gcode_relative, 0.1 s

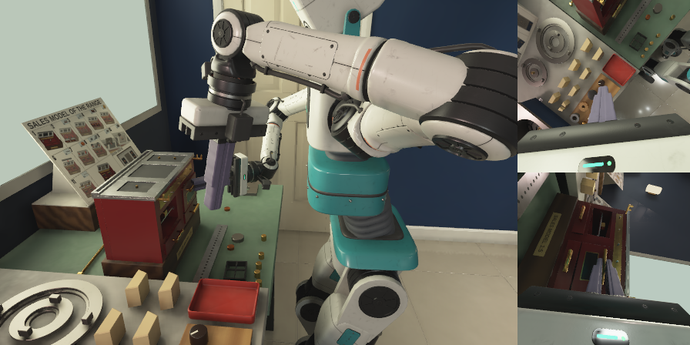R 457 -5 182, 75 67 4, -5 1 100, 8. L 303 379 334, 20 0 -98, -69 -71 -14, 0. Base. Camera 167 871 592, 11 -92 -38, -99 -12 -1

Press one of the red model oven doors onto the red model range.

T1 G91 G1 X2.6 Y0.3 Z-0.9 A0.0 B0.0 C0.0 S0.0
